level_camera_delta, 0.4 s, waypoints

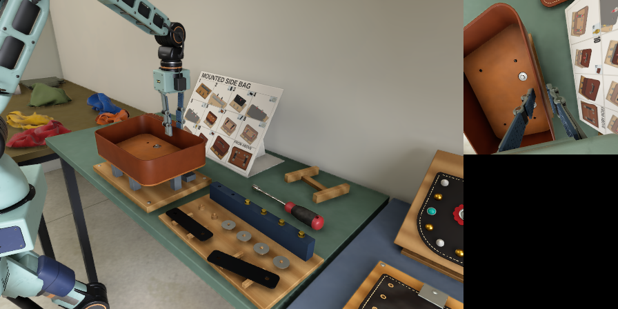R -179 337 941, -1 100 -1, 71 2 71, 30. Base. Camera 477, 1 41 91, 100 -2 0

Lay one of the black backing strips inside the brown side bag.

R500493500499500500500 B500500500
